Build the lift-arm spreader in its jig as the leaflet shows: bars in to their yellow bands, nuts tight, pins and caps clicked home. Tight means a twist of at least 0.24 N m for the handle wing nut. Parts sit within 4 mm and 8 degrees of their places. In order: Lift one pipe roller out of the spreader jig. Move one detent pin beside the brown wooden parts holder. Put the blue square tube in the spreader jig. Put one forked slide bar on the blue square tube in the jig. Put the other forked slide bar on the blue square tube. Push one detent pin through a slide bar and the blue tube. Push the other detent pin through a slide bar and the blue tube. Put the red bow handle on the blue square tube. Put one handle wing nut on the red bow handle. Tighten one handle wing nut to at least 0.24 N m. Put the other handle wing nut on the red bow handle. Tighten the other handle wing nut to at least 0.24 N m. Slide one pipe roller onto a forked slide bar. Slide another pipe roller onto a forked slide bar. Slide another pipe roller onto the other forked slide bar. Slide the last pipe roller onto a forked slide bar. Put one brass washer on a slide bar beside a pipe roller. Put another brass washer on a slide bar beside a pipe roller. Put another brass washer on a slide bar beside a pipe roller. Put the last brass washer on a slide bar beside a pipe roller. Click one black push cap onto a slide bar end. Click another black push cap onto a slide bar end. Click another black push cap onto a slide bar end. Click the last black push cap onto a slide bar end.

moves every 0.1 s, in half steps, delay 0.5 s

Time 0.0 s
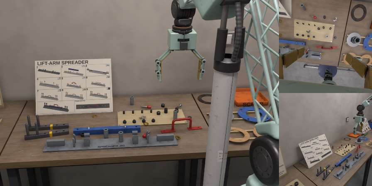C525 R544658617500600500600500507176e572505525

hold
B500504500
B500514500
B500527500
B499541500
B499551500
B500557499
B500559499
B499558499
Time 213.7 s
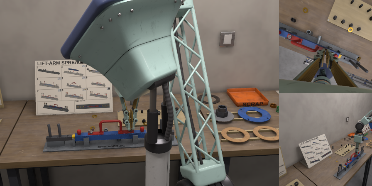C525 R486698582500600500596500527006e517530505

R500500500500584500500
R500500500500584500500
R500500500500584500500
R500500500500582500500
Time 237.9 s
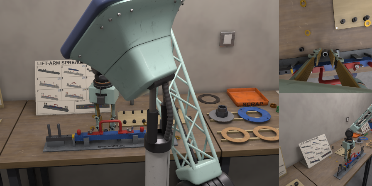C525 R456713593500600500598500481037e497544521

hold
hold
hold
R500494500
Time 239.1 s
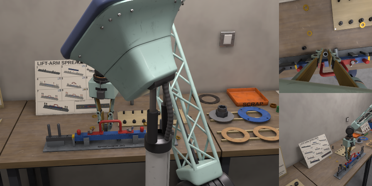C525 R457703593500600501598501481020e499541517

R622480491497540496500
R625484490497542496500
R625486490498540495500
R624486492498540495500
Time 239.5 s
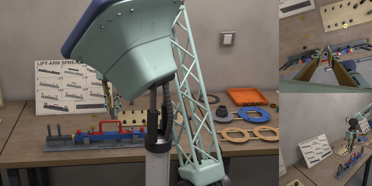C525 R468683592499600502595502468020e510531505

R621490490498540495500
R614496491498536495500
R591508491498530495500
R567516495498522495500
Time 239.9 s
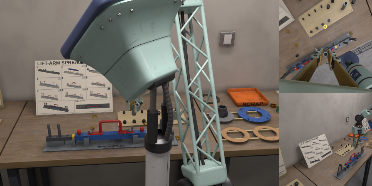C525 R494678590497600501582503442020e523526498

R535514497
R512506499500504496500
hold
hold
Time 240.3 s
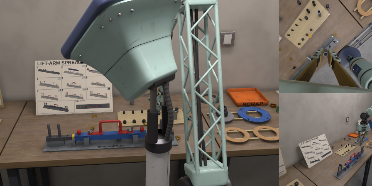C525 R518676588497600501563502423020e534522493

hold
hold
hold
R491512496501500498500
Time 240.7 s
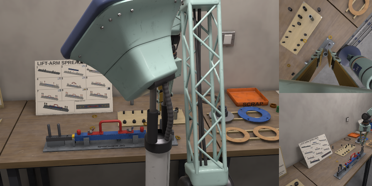C525 R524678587499600500557501418020e537522493

R481524489499500497500
R483532489
R494534495
R500546500
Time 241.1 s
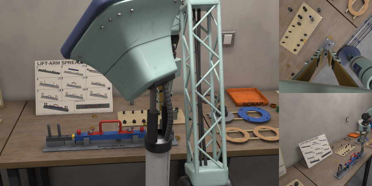C525 R524678587500600500557500418020e537522493

R502558501
R500560500
R500554500
R500532500
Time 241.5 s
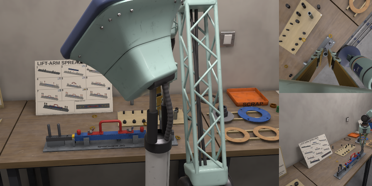C525 R521683585502600500557499418020e535523495

hold
hold
hold
R500500500500500500513
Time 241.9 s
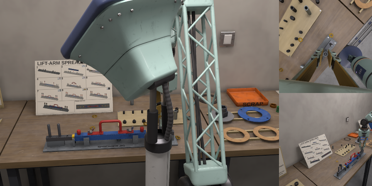C525 R521695585501600499557499418020e534527503

hold
hold
hold
hold
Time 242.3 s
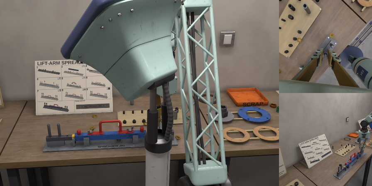C525 R521698585501600500557499418020e533528505

hold
R500470500501500498504
R503438504
R510412520500500500500
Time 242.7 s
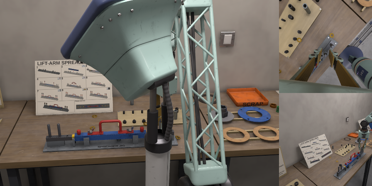C525 R521698585501600500557499418033e533528505

R519418547
R532456576
R539498597
R545532609
R545540604
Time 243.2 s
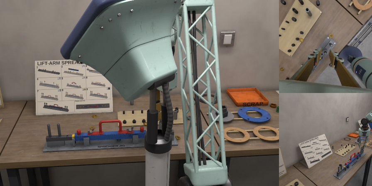C525 R522689586502600501557500418037e534526501

R547544605503502499500
R545546604
R542544601504500500500
R538546592
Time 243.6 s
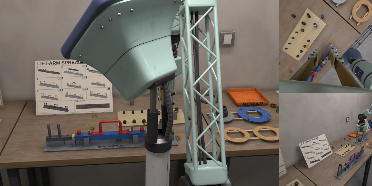C525 R529682602501600499557499418037e537527505

R530548570
R520544550
R512526526507502499500
R505510509
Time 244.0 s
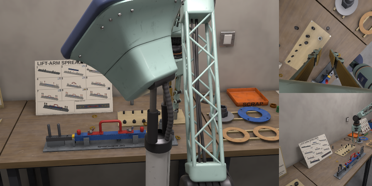C525 R538691623500600498557498418037e541538525

hold
hold
hold
R500500500500500500500
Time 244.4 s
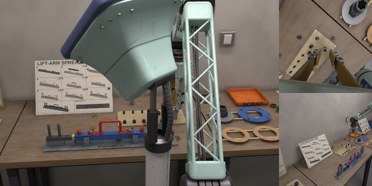C525 R544699637500600498557498418037e544549539

R498514499
R498534499
R498548499
R498548499
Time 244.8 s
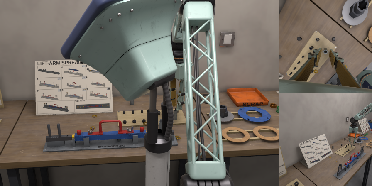C525 R544700637500600500556500417037e544549539

R499534497
hold
R500502500
hold
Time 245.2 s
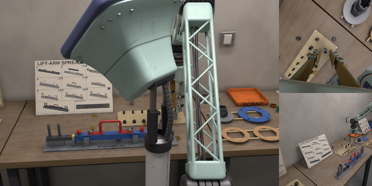C525 R544705637500600500556500417037e544550541

hold
R500500500500500500463
hold
hold
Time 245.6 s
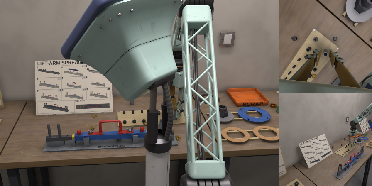C525 R544710637500600500556500417037e544553544

hold
hold
hold
R499484493
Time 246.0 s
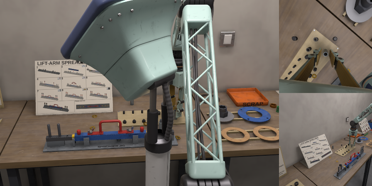C525 R544710637500600500556500417033e544553544

R497458483
R495434460
R489428435
R485432412
R483436403
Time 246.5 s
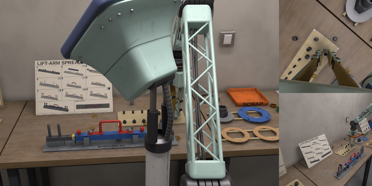C525 R544710637500600500556500417020e544553544

R483440398496498500500
R483440398
R482442400
R483446403
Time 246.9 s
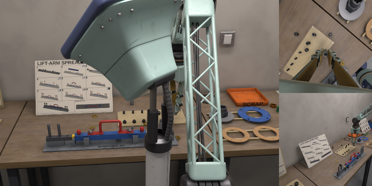C525 R542697627500600502556501417020e543544533

R486462415
R489482432
R492498458
R496502480
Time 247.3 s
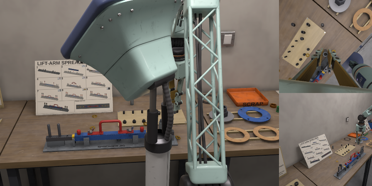C525 R538685605501600503557502418020e542530512

hold
hold
hold
hold
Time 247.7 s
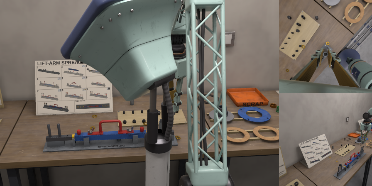C525 R535678589500600502557501418020e541523494

hold
hold
R490512493
R483526489
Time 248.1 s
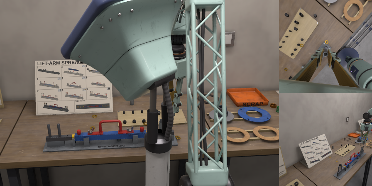C525 R535678588500600500557500418020e541523494

R485532490
R494534495
R498546499
R500558500
R500560500
R500554500
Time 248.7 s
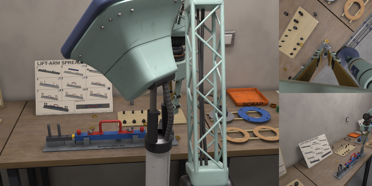C525 R533681587500600500557500418020e540523495

R500530500
hold
R501498498
hold
